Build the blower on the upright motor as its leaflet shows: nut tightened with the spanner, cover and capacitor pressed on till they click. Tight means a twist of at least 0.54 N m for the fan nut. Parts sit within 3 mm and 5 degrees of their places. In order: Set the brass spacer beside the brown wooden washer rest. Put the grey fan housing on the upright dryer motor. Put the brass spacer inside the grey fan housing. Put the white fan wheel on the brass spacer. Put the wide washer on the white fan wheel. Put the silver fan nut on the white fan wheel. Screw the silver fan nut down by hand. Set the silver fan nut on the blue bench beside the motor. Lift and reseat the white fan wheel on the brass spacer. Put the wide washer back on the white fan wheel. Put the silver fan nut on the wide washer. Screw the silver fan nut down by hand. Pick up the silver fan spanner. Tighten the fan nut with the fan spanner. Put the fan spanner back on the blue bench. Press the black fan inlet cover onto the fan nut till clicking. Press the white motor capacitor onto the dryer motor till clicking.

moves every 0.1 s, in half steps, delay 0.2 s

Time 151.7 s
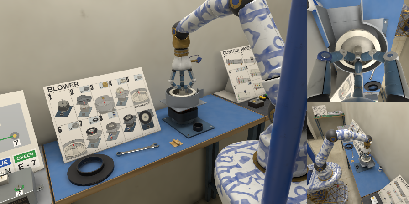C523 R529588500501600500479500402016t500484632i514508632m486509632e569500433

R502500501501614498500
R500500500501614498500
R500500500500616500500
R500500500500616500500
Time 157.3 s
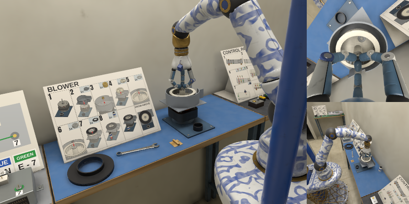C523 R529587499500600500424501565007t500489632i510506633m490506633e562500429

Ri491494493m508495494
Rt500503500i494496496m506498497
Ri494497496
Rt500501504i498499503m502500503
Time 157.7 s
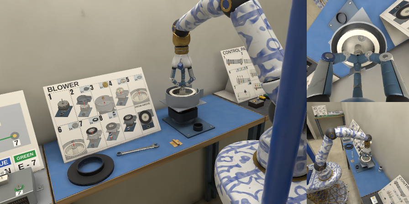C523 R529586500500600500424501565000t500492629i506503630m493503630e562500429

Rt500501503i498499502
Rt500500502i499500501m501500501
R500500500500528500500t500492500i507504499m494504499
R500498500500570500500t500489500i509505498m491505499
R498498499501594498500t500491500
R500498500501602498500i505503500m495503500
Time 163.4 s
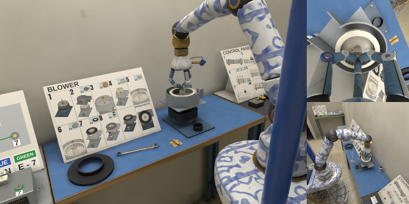C523 R529588499501600500459500409008t500488632i510506632m490506631e570500434

R501500498500498500500
hold
Rt500505497i494496496m505496497
Rt500502499i498499499m502499499
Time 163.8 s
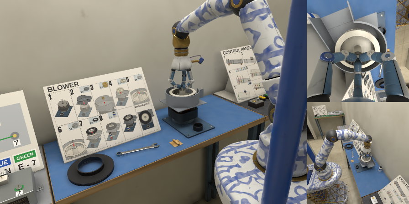C523 R529588499501600499469500405008t500488632i510506632m490506631e570500434

Rt500499500i501500500m499500500
Rt500498500i501501500m499501500
Rt500498500i502501500m498501500
Rt500497500i503502500m498502500
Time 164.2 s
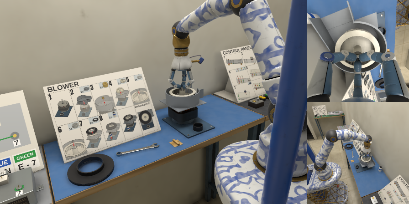C523 R529588499501600499469500405009t500487632i510506632m489506632e570500434

Rt500496500i503502500m497502500
Rt500497500
hold
Ri501501501
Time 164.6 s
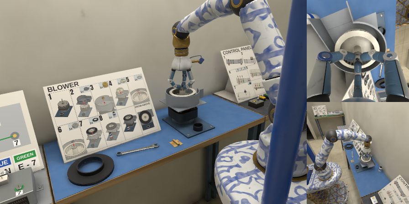C523 R529588499501600499468499405017t500483633i514508632m486508632e570500434

Ri501501501m499500501
R499502502
R499506502
R500508500
R500506500
R500502500
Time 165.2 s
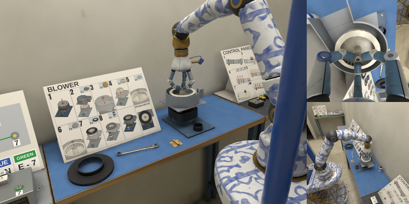C523 R529589499501600499468499405018t500483632i514509633m485508633e570500434

hold
Rt500503500i498498500m503499500
Rt500505500i496497500m505498500
Rt500505500
Rt500504500i496498500m505497500
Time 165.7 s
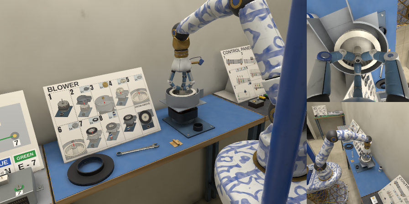C523 R529589499501600499468499405012t500486633i512507633m488507633e570500434

Rt500500499i499500499m501499499
Rt500502497i495498496m505497496
Rt500506495i492495493m508495493
Rt500508495i490494492m510494492
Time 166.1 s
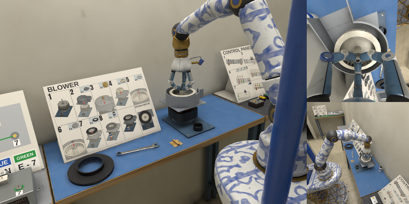C523 R529589499501600499468499405010t500487632i511506632m489506633e570500434

Rt500507496
Ri491495494
hold
hold
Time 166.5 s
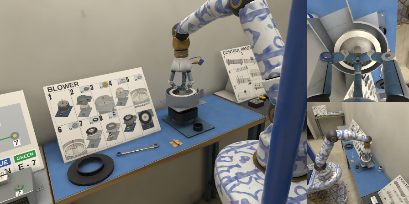C523 R529589499501600499468499405008t500488631i510506631m490506632e570500434

hold
R500498500
R500496500
R500496500
R500496500
R500496500
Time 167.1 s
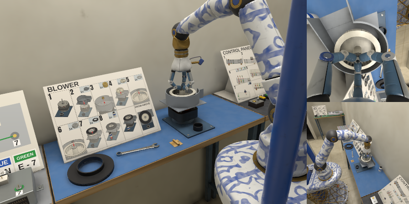C523 R529589499501600499468500405008t500488631i510506631m490506632e570500434

R501494498
R501494498
R500494500
R500494500
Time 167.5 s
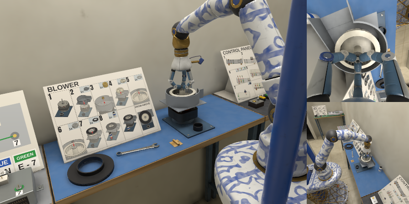C523 R529588499501600499468500405008t500488631i510506631m490506632e570500434

R500494500
hold
hold
hold
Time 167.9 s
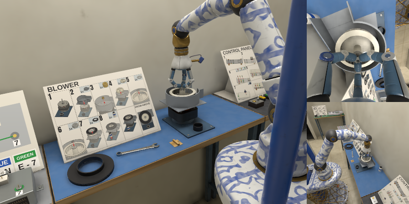C523 R529587499501600499468499405008t500488631i510506631m490506632e570500434

R500486500
R506474499
R518468495500504500500
R533470492500508500500
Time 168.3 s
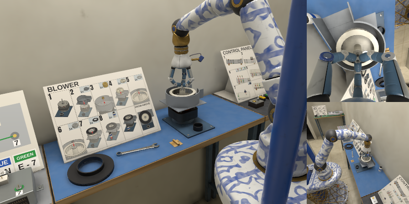C523 R530584499501600499468500405008t500488631i510506631m490506632e571499433

R550478491500512500500
R564488488500516500500
R573502485500520500500
R582516483500524500500
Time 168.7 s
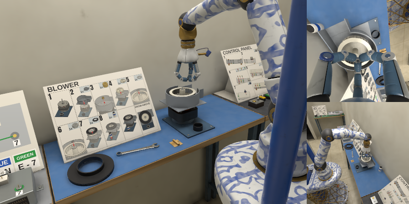C523 R540579497500600500460500408008t500488631i510506631m490506632e576495428

R586534483500530500500
R586550483500534500500
R576564484498534499500
R568574486498534499500
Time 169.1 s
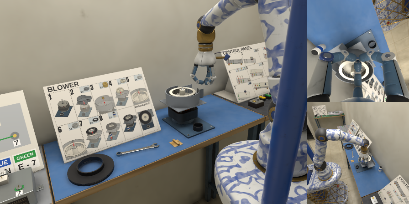C523 R558586494499600500441500419008t500488631i510506631m490506632e582492422

R557584488501534498500i492495495
R546588491501532498500e495512527
R533586492500530500500e489516536
R522582495500524500500
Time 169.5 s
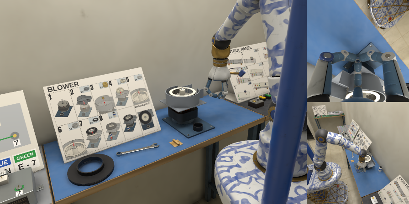C523 R572607491500600499421499439008t500488631i511506631m490506631e583494427

R517574496501520498500
R509566496503516499500
R504556498503510499500
R503548499500506500500
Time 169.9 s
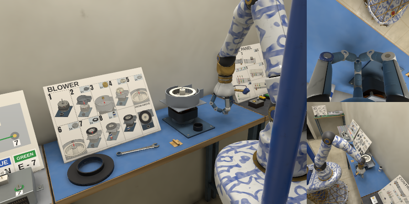C523 R575623491500600500413500450008t500488631i511505631m490506631e581499436

R502536501500504500500
R500528500
hold
R500504500
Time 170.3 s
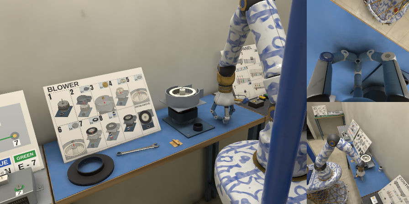C523 R575630491500600500412500452008t500488631i511505631m490506631e580503441

hold
hold
Rt500505497i493496496m507495495
Rt500502499i498499499m502498499
Rt500499500i501500500m499500500
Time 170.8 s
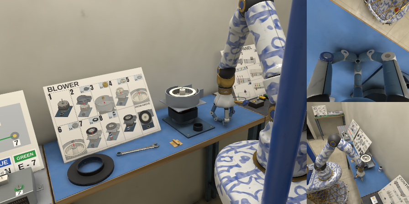C523 R575631491500600500412500452008t500488631i511506632m490506631e580503442

Rt500499500i501501500m499501500
Rt500498499i501501499m499501499
Rt500498499i502501499m498501499
Rt500494500i505503500m495503500
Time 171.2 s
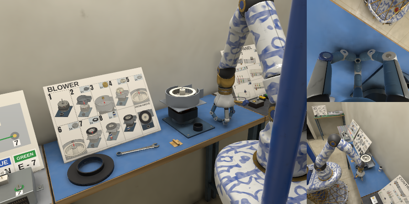C523 R575631491500600500412500452012t500486632i512507632m488507632e580503442

Rt500491501i508505501m491505501
Rm493504501
hold
Rm498501500
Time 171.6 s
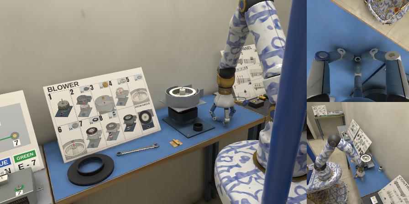C523 R575631491500600500412500452029t500477632i519511632m481511632e580503442

hold
R500498500
R500486500
R500472500
R500466500
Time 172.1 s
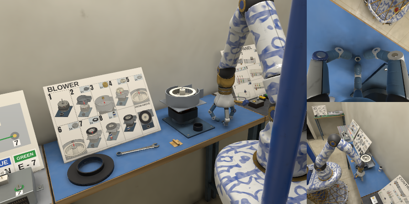C523 R575629491500600500412500452031t500476632i520512633m480512632e580502441

R500468500
R499480502
R500492500
hold
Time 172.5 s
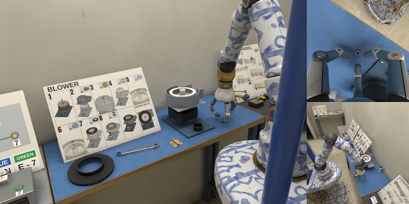C523 R575623491500600500412500452031t500476632i520512633m479512632e581499437

hold
Rt500499501m499500501
Rt500493506i506504506m494503506
Rt500477514i522513515m479512515
Rt500459515i535520515m466520515
Rt500452508i540523508m460523508
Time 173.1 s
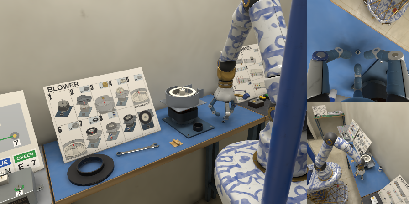C523 R575623491500600500412500452038t500472636i523513636m476513636e581499437

Rt500465501i531518501m469518501
Rt500481498i519511498m481511498
Rt500493498i508505498
Rm497502499
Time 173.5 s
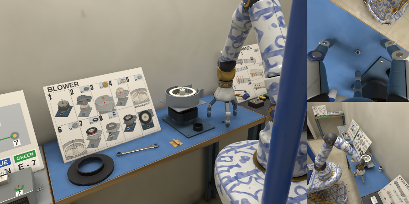C523 R575623491500600500412500452142t500420648i569540648m432539648e581499437

R500498500t500505499i498499499m502499499
R500484500502504501500t500511500i493496500m507496500
R500466500504512500500t500514500i490494500m510494500
R498450499511518502500t500510500i490494500m510495500
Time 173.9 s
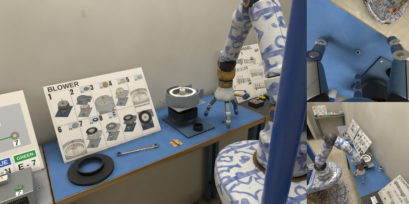C523 R575623491500600500412500453142t500421647i569540647m431540647e581499436

R496440500517524503500t500507500i491495500m509495500
R494428498525534509500t500504500i491495500m509495500
R489416498534544514500t500504500i491494500m509495500
R481404500535556520500t500505500i491494500m509495500
